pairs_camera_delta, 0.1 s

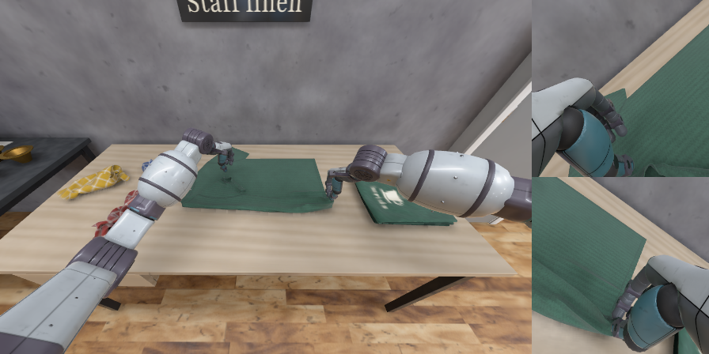R 274 78 736, -1 82 57, 0 -57 82, 0, tips 23 52 151, 29 70 153, 6 61 153. L -194 -59 885, 2 69 73, -26 71 -66, 30, tips 21 -33 154, 30 -83 155, 6 -83 154. Base. Head 0 43. Camera 1451, 0 -73 -68

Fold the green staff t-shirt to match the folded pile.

R: position x=+0 y=+2 z=+10 rotation rx=-3.5 ry=+0.0 rz=+0.0 thumb thumb_x=+1 thumb_y=+10 thumb_z=-3 index index_x=+0 index_y=-6 index_z=-2 middle middle_x=+0 middle_y=-3 middle_z=-2 | L: position x=+0 y=+0 z=+1 grip=+1 thumb thumb_x=+0 thumb_y=+0 thumb_z=+0 index index_x=+0 index_y=+0 index_z=+0 middle middle_x=+0 middle_y=+0 middle_z=+1 | base forward=+0 left=+0 turn_left=+0.0 | head pan=+0.0 tilt=-0.1
